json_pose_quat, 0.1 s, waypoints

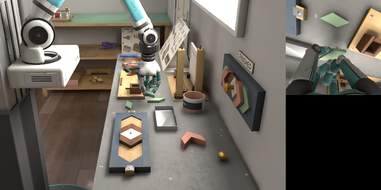R 475 125 65, 0 1 -100, 57 82 1, 28, tips 0 -21 147, -21 7 87, 13 18 147, -13 18 147, 14 5 113. Base. Camera 437 -1163 622, 1 91 -41, 100 -1 0
{"arm": {"position": [0.475, 0.125, 0.065], "rotation": [0.001, 0.299, 0.954, 0.004], "gripper": 0.028, "thumb": [0.000, -0.021, 0.147], "index": [-0.021, 0.007, 0.087], "middle": [0.013, 0.018, 0.147], "ring": [-0.013, 0.018, 0.147], "little": [0.014, 0.005, 0.113]}, "base": [0.000, 0.000, 0.000]}

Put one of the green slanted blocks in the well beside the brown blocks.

{"arm": {"position": [0.454, 0.065, 0.065], "rotation": [0.002, 0.324, 0.946, -0.001], "gripper": 0.013, "thumb": [0.000, -0.015, 0.144], "index": [-0.020, 0.006, 0.091], "middle": [0.013, 0.013, 0.146], "ring": [-0.012, 0.013, 0.146], "little": [0.017, 0.006, 0.109]}}
